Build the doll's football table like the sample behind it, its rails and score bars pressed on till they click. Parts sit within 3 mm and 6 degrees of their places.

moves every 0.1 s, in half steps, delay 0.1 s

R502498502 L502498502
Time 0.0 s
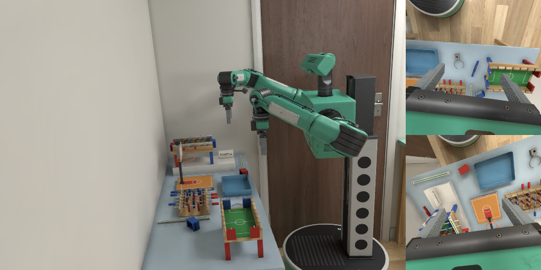C516 R527615691501600500489500401110e566573775 L554623593500600500488500401110e618600534

B500502500
B501508501
B502516503
B503524505
B503531506
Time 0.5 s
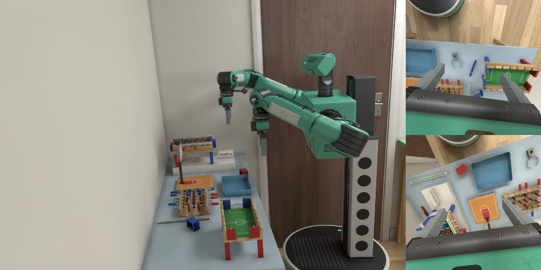C516 R526615686501600500489500401110e565573771 L553623589500600500489500401110e618600530

B504538507
R504498501 B505545509
B505551510
B505556511
L504498501 B506561512
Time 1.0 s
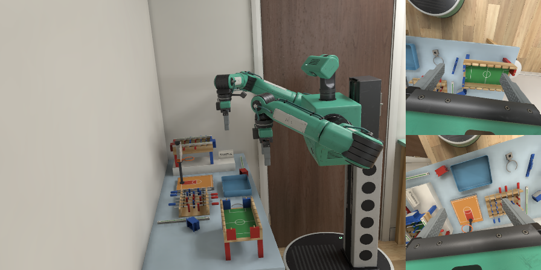C516 R521615658501600500492500400110e558573747 L552623562500600500492500400110e618600508

B507563512
B507567513
B507569514
B507570514
B507571514
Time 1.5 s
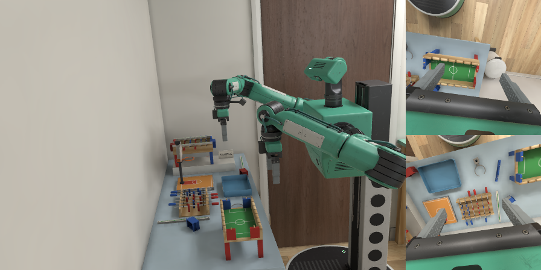C516 R516615621501600500497500400110e549573708 L551623525500600500497500400110e620600471

B506569513
B507568513
B507564512
B506561512
B505557511
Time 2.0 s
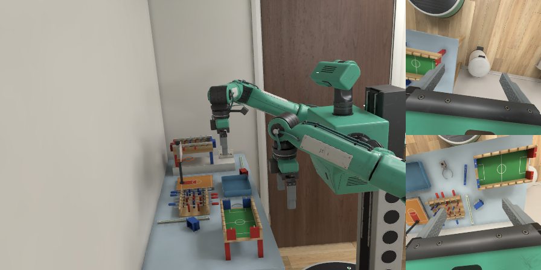C516 R512615573501600500502500400110e541573666 L552624480500600500502500400110e623600433

B505552510
B505546509
B505540508
B504533507
B502525505
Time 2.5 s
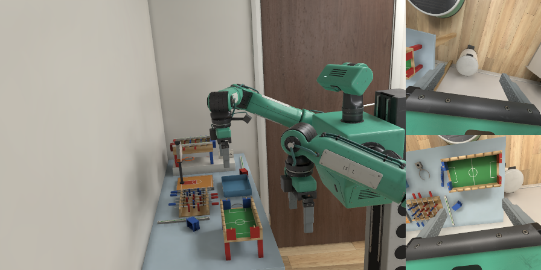C516 R511615543501600500506500400110e536573635 L554624451500600500505500400110e627599405

B501518503
B501510502
hold
hold
hold
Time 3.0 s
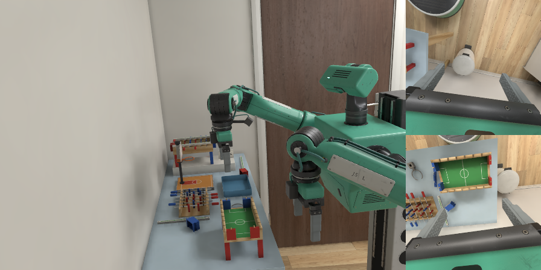C516 R511615535501600500507500400110e535573625 L555623444500600500506500400110e629599397

hold
hold
R502498501 E493500
E471499
E439498
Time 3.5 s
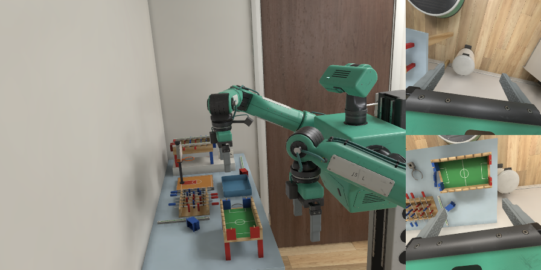C516 R511615535501600500507500400110e535573625 L555623444500600500506500400110e629600397

E407497
E390497
E391497
E412497
E446498
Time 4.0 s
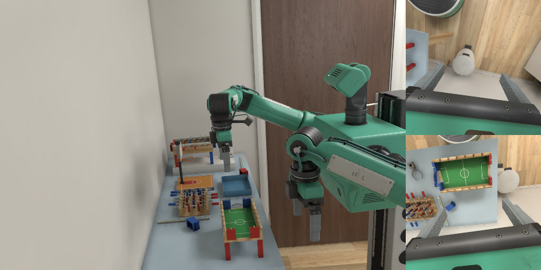C516 R511615535501600500507500400110e535573625 L555623444500600500506500400110e629600397

hold
hold
hold
hold
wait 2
R496510516500500500460
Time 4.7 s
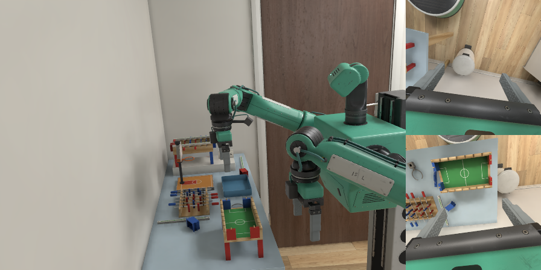C516 R511615535501600500507500400110e535573625 L555623444500600500506500400110e629600397

R489524532500500500460
R479544556500502500460
R470562577500502500460
R465572589500502500460
R462576592500502500479e499546577
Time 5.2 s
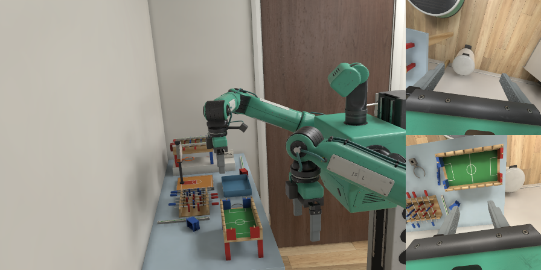C516 R507624546501600500506500400045e534579635 L555623444500600500506500400110e629600397

R462576592e505542574
R462576592500502500500
R462576592
R462576592501502502500
R462576592
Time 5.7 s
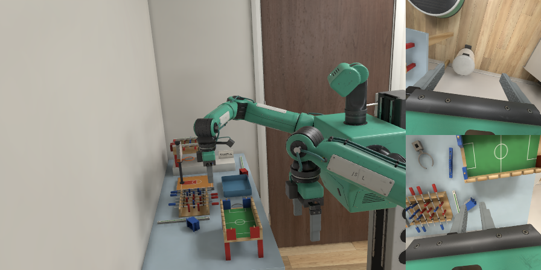C516 R496645570501600500504500400024e535591656 L555623444500600500506500400110e629600397

R462574592500502500500e518538555
R462576592500504500500
R462576592
R466574585
R471566573501502502500
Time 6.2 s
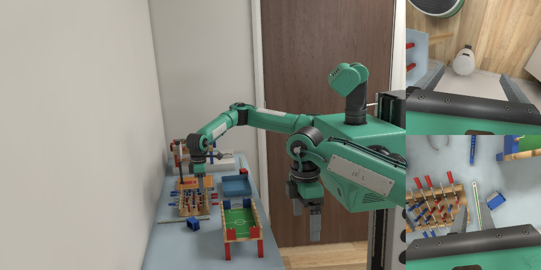C516 R485666595501600500502500400024e540602671 L555623444500600500506500400110e629600397

R480548547
R491532526
R497516511
R499504504
hold
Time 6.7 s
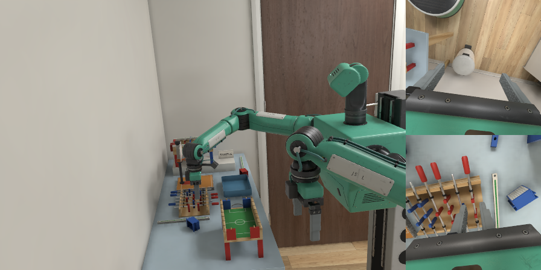C516 R480679606500600500501500400024e542609675 L555623444500600500506500400110e629600397

hold
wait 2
R502496501
R505496503
hold
hold
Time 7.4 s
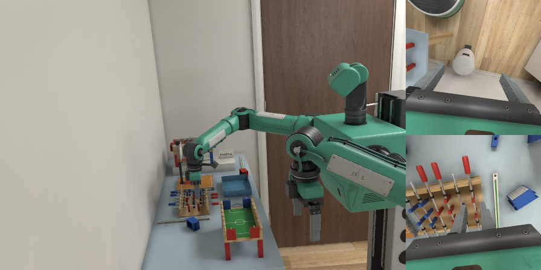C516 R480678606500600500501500400024e542609676 L555623444500600500506500400110e629600397

hold
R501506502
R501516502
R501530502
R501540502498500501500
R501542502
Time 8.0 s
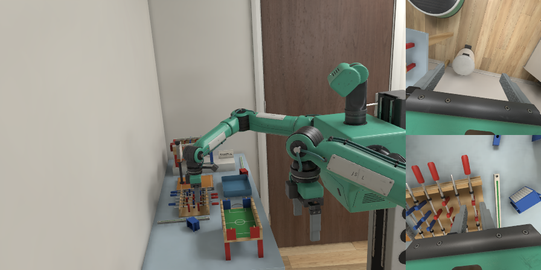C516 R480683606500600500501500400024e542610676 L555623444500600500506500400110e629600397

R501536502e493512491
R502526501500500500500
R502514501
R502506501
hold
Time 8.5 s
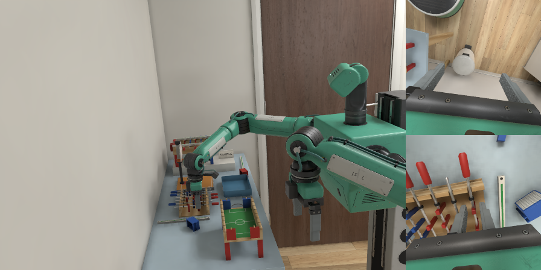C516 R480691607500600500501500400024e541614675 L555623444500600500506500400110e629600397

hold
hold
R500498500500500500476
hold
hold
R502498501
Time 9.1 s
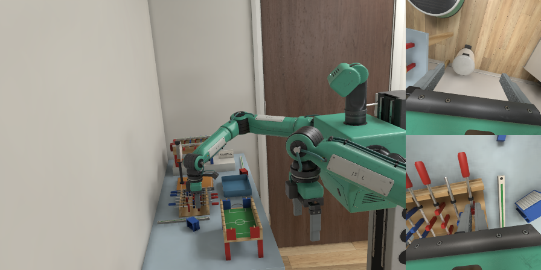C516 R480691607500600500501500400007e541614675 L555623444500600500506500400110e629600397

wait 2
R502488501
R502470501
R505442496
R511416488
R523406471
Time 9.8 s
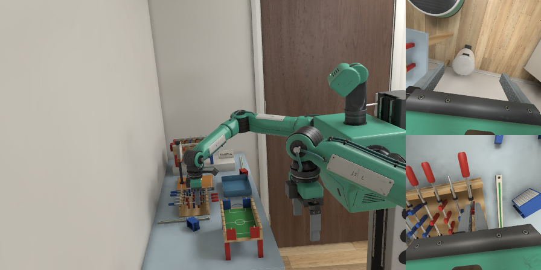C516 R480685606500600500501500400006e541611675 L555623444500600500506500400110e629600397

R537406448
R548412428e487454468
R552420421e485454463
R557428415e484460459
R560442412e482464451
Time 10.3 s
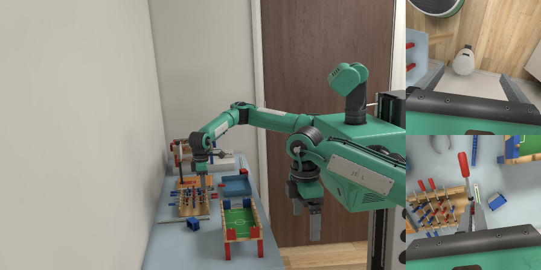C516 R490661591500600500501500400006e540599670 L555623444500600500506500400110e629600397

R564456405
R567476400
R568488397
R570494395
R570494397e478484415
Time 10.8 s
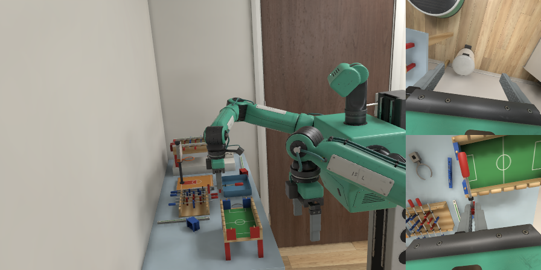C516 R505652567500600500501500400006e534592654 L555623444500600500506500400110e629600397

R571494394e481480406
R564498405498502501500
R554508420
R538516445
R523518471
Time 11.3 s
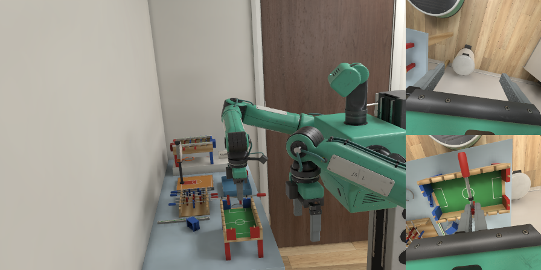C516 R524651538500600500500500400006e529588631 L555623444500600500506500400110e629600397

R509514489
hold
hold
hold
R502504501
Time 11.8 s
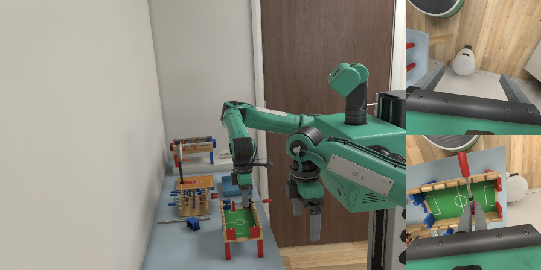C516 R527655533500600500500500400006e529590627 L555623444500600500506500400110e629600397

R502510499
R502516499
R501522498
R501532498
R502536499
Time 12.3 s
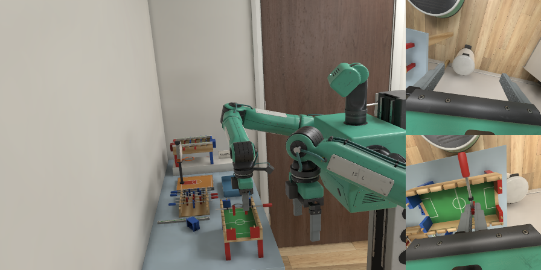C516 R527659533500600500500500400006e528592626 L555623444500600500506500400110e629600397

R502540501
R502540501
R501536502
R501528502
R501518502
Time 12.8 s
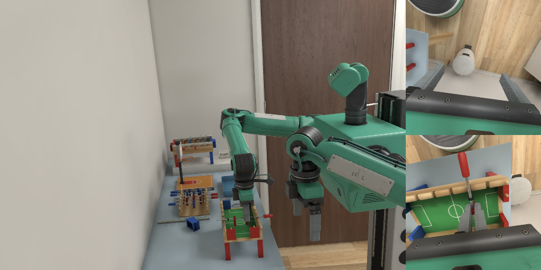C516 R527670532500600500500500400006e527598625 L555623444500600500506500400110e629600397

R502510501
hold
hold
hold
R501498502
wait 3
R502498501500500500518
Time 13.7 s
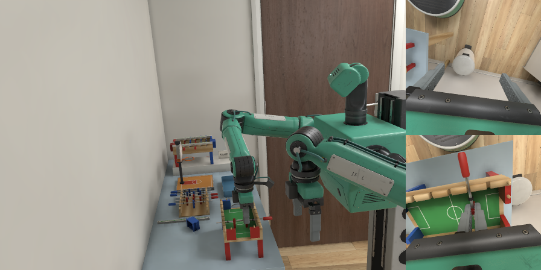C516 R527671532500600500500500400006e526599625 L555623444500600500506500400110e629600397

hold
hold
hold
hold
R503486503
R503470503
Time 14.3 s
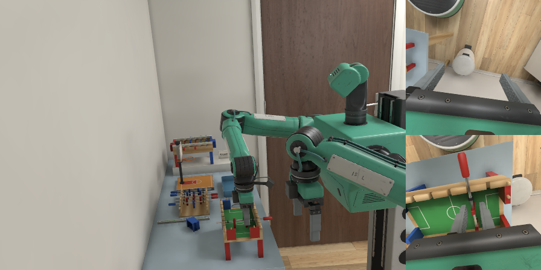C516 R527671532500600500500500400024e526599625 L555623444500600500506500400110e629600397

R498446509
R493426519
R477430542
R459454568
R445476591
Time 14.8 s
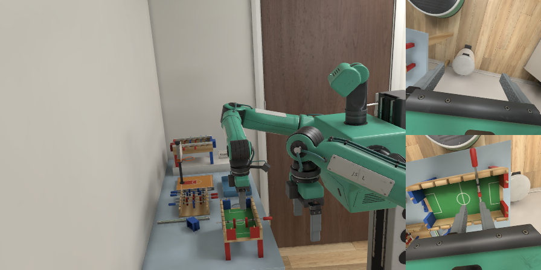C516 R523656538500600500500500400024e528592630 L555623444500600500506500400110e629600397

R437492606e517504587
R433498609e521506586
R433498609e523510581
R435502608
R435506606
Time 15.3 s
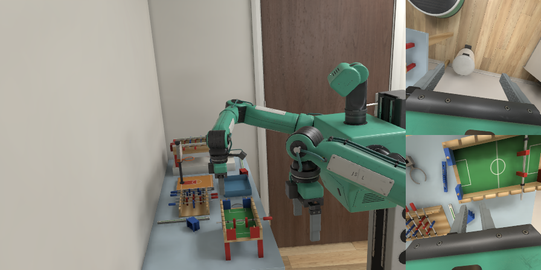C516 R505655566500600499500499400024e533594654 L555623444500600500506500400110e629600397

R435516606502500499500
R436530604
R439540601e519526544
R441548598e517528539
R440552594e513530530
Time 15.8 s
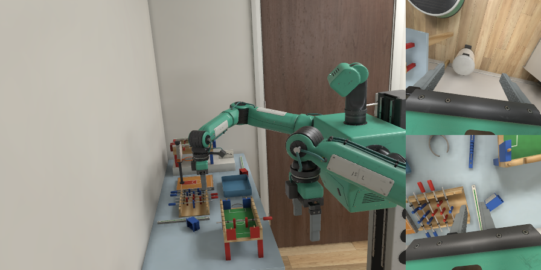C516 R488662594501600500500500400024e540600670 L555623444500600500506500400110e629600397

R442554594500498500500e512532526
R452556578e507530517
R467558557
R482548532
R494534514
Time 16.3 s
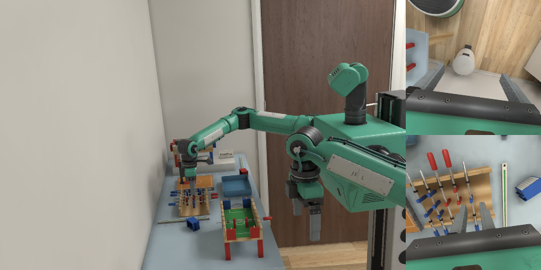C516 R475678614501600500501500400024e543608677 L555623444500600500506500400110e629600397

R499518502
R502506499
hold
hold
R502504501
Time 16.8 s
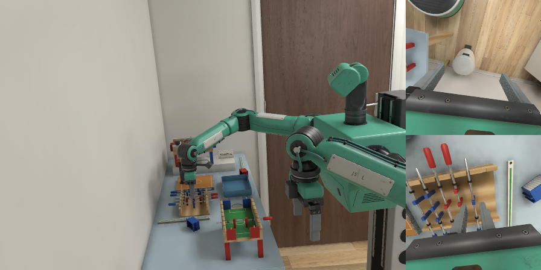C516 R474682615501600500501500400024e543611677 L555623444500600500506500400110e629600397

R502512501
R501524502
R500530500
R502532499
R502528499501500502500
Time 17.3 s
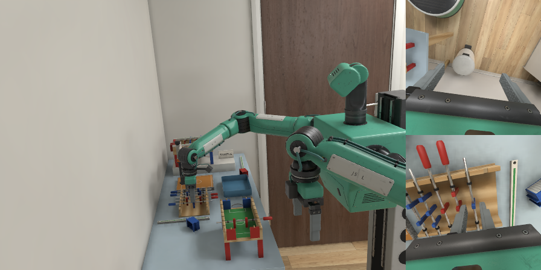C516 R474687614501600500501500400024e542613676 L555623444500600500506500400110e629600397

R502518501
R502508501
hold
R501500502
hold
hold
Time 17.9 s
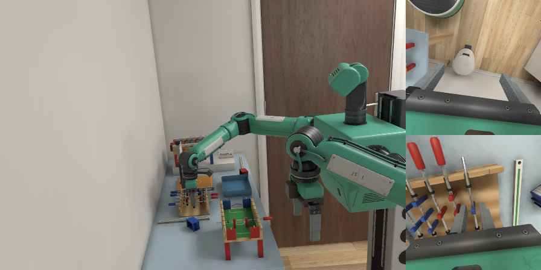C516 R474691615500600500501500400024e542615676 L555623444500600500506500400110e629600397

R502498501498500501476
hold
hold
hold
R502496499
R502482499
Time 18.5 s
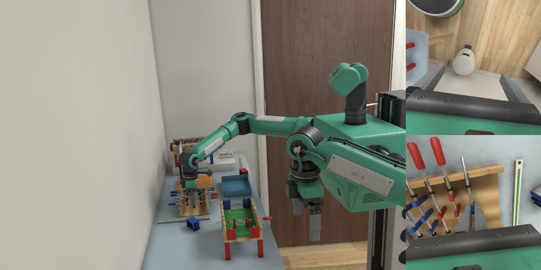C516 R474691615500600500501500400006e542615677 L555623444500600500506500400110e629600397

R504460499
R509434493
R518418484
R538420464e501458496
R555430445
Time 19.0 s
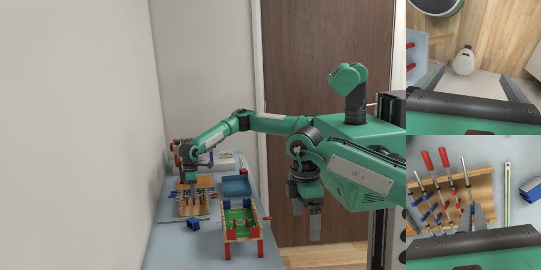C516 R476679613500600500501500400006e543610677 L555623444500600500506500400110e629600397

R567442431
R575448422
R579450419500502500500
R579452419
R577456420e483470463
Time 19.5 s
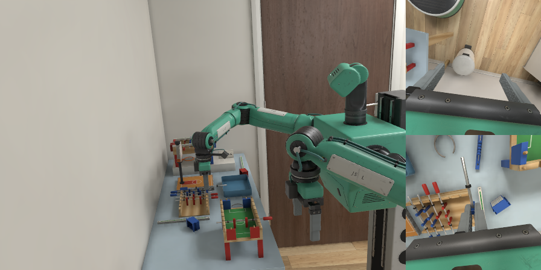C516 R493663594499600500500500400006e542601674 L555623444500600500506500400110e629600397

R579464421e482470457
R579476419e480474452
R579490419
R566506433
R551520452
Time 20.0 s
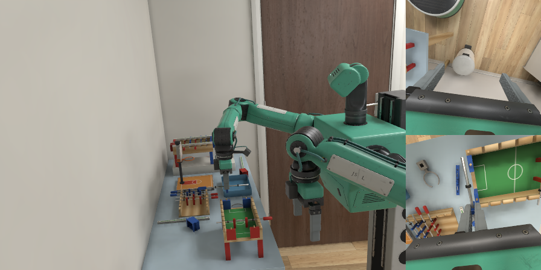C516 R514655572499600500500500400006e537593662 L555623444500600500506500400110e629600397

R530526473
R512522490
R504512499
hold
hold
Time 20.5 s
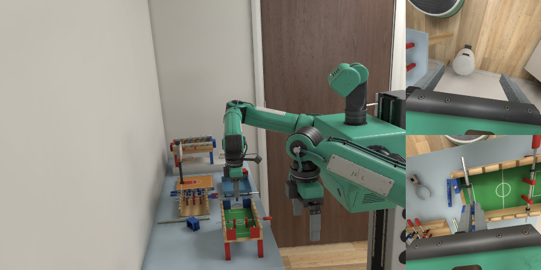C516 R521661564500600500500500400006e534595657 L555623444500600500506500400110e629600397

R501506502
R501516502
R501530502
R501538502
R501536504
